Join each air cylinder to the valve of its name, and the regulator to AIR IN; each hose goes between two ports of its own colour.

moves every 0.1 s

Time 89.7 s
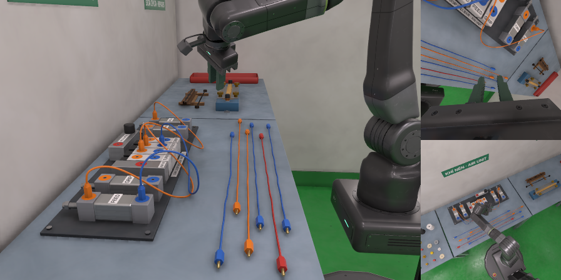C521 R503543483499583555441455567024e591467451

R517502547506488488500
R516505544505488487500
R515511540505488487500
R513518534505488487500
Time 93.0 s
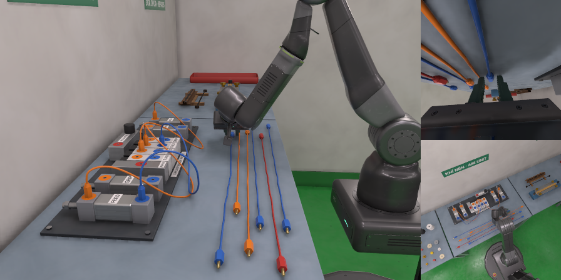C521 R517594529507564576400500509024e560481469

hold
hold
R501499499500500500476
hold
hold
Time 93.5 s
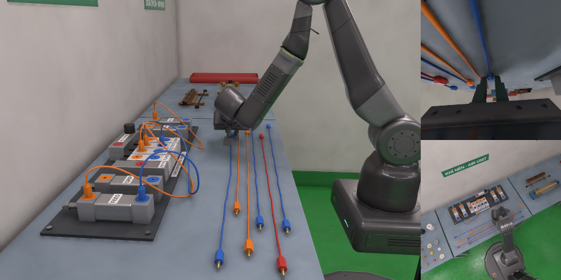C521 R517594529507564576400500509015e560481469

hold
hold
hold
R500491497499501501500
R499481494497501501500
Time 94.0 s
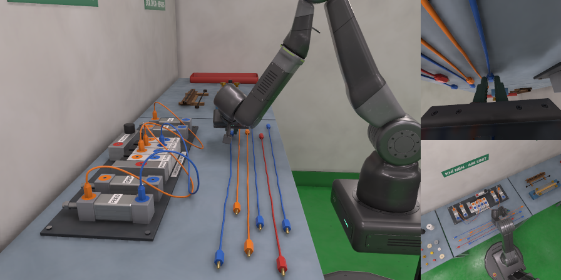C521 R516591528507565575400499509013e562480468

R497471491493501502500
R495464488490502503500
R491461487488503504500
R487462486486504505500
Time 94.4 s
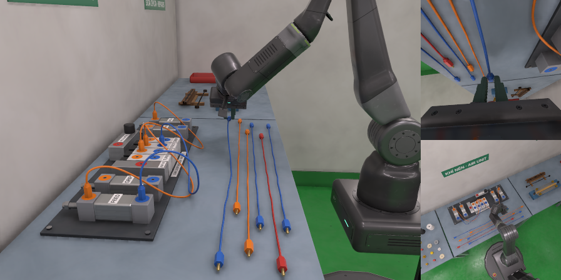C521 R514578524506575566401497512013e574473464

R484463486484504505500
R483463486483504505500
R483464485482504505500
R482465484482504506500
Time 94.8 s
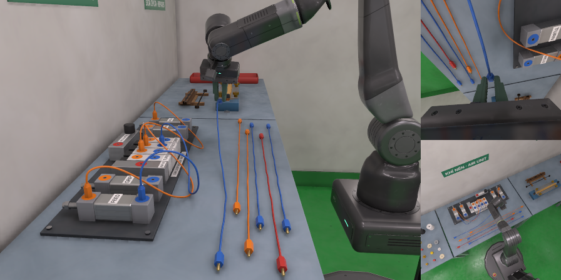C521 R505560516502591541402493520013e582470463

R479469483483504506500
R477472481483504505500
R474476479483504505500
R472480477483504506500
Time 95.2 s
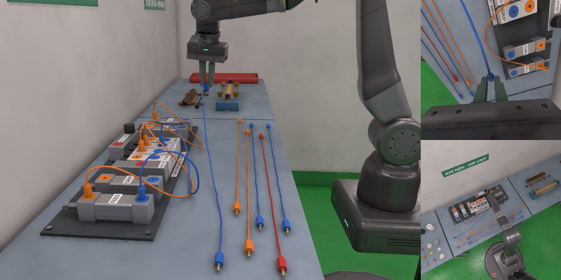C521 R496549509497598519404491528013e581470464

R470485475482504506500
R468488474482504506500
R465492473483504506500
R464494472483503506500
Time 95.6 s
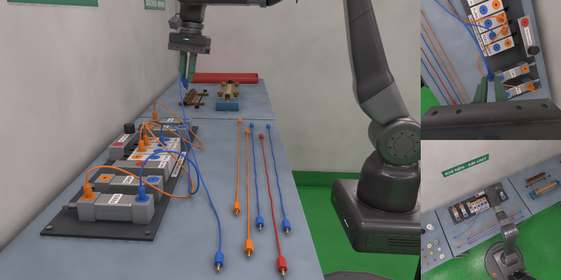C521 R479544496487599490407492536013e573474466

R465496472482503506500
R468500475482504506500
R476509482483504506500
R485520489483504506500
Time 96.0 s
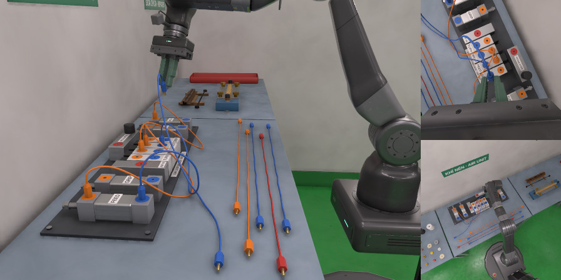C521 R466546486478591466410494543013e565478469

R494530496483504505500
R499537501484504505500
R502540503487504505500
R503540503490503503500
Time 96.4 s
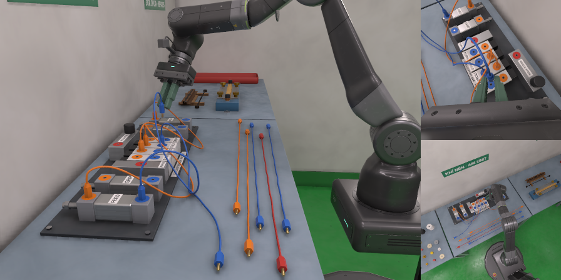C521 R465562486469580448413499549013e561481476

R503536501493501502500
R503531500496500501500
R503521500
R503513500
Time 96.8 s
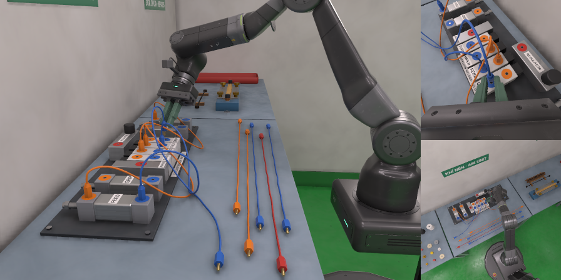C521 R466575487468576444413500549013e557485479

R502505500
hold
hold
R501502499
R501506499
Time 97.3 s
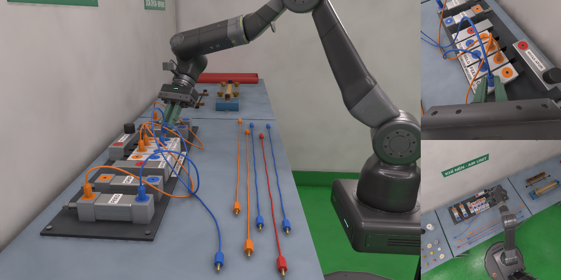C521 R466576487468576444413500549013e557485480

R501508499
R501508500
R501505500
R501502500500501500500
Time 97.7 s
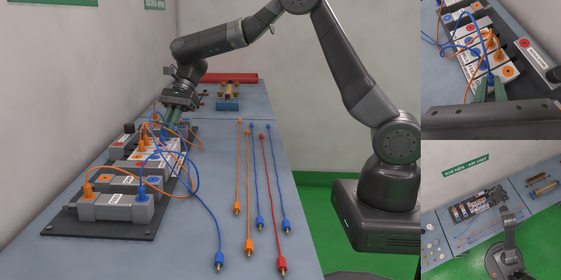C521 R466579487468576443413500549013e556486480

hold
hold
R501507499
R501512499502500499500
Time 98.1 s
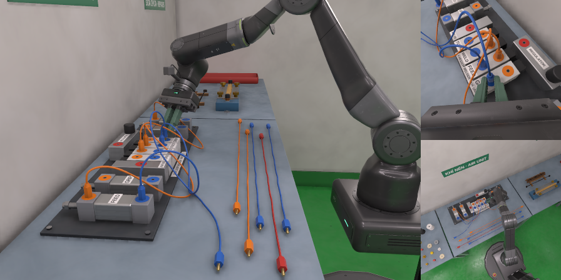C521 R466579487467576444413500550013e555486480

R500514499503500499500
R500516499503500498500
R500518499503500497500
R500518498
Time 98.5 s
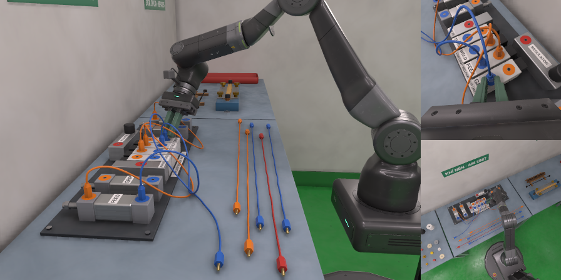C521 R466581487468576444413499550013e554487480

R500518498
R500518498503500497500
hold
R500515498
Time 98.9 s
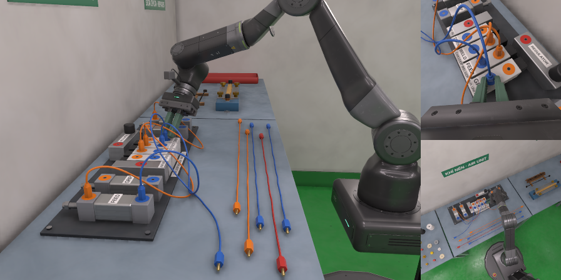C521 R466582487467576445413499550014e554487480

R500510498502500498500
R501504499501500498500
R501499499500500499500
R501495499499500500500
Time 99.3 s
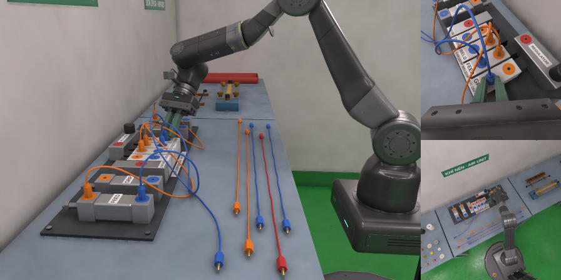C521 R466582487468576444413499550014e555487480

R501494499
hold
hold
R501494499499500501510
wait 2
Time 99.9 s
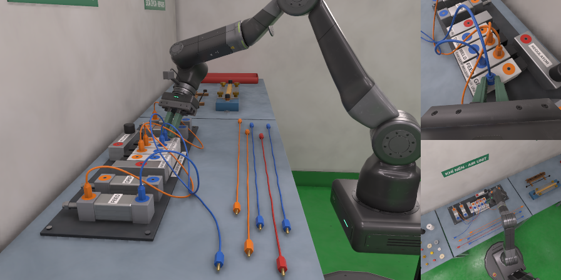C521 R466582487468577445413500550014e555487480

hold
hold
hold
R501498501
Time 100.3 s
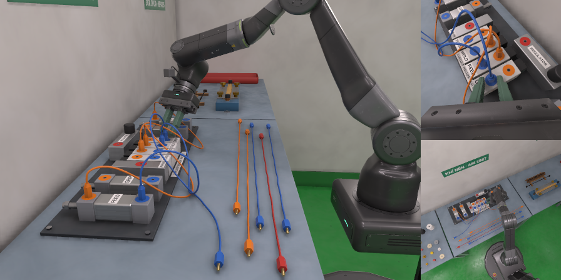C521 R466580487467576444413499550024e555486480

R503491503
R505480506499501498500
R506469508499504495500
R506462508498508492500
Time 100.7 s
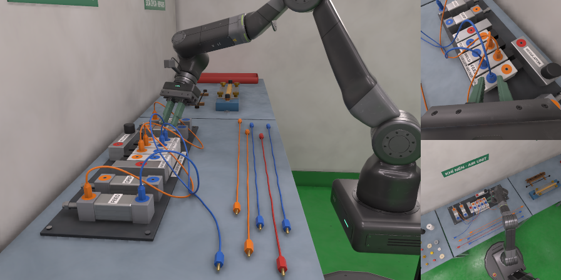C521 R467574489468576444414502551024e559484480

R506459506497511490500
R505459504496512488500
R504459502496513487500
R504463499496513487500
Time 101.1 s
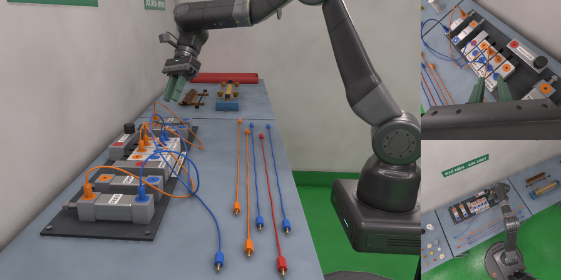C521 R470554492472579446428520566024e564481478

R505468493496512488500
R507474486496512488500
R508479479496513488500
R510486473496513487500
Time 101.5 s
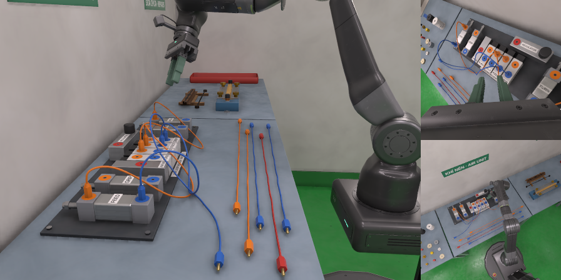C521 R472543488476581446445535576024e567478475

R511493467496513487500
R512498462496512488500
R513500460496512488500
R513501460496513487500
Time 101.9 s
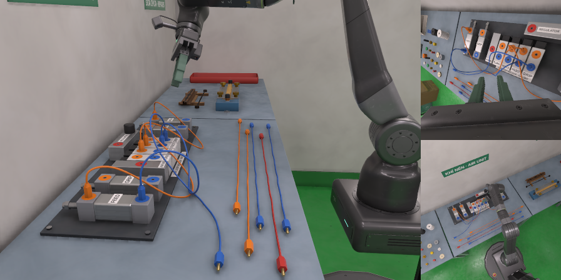C521 R476541473481581445468548582024e573474468

R513501459496513488500
R513501459496512488500
R513500459496512487500
R513500459496513487500
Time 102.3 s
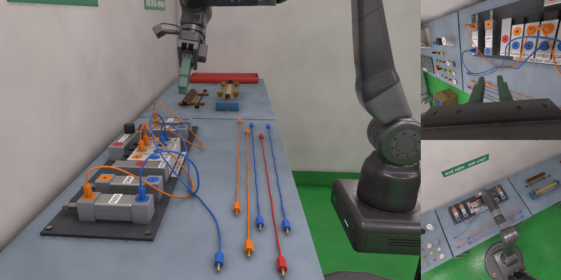C521 R482541455486581444495556582024e578471461

R514501459496513488500
R513501460496513488500
R513500460495513488500
R513500459495513488500
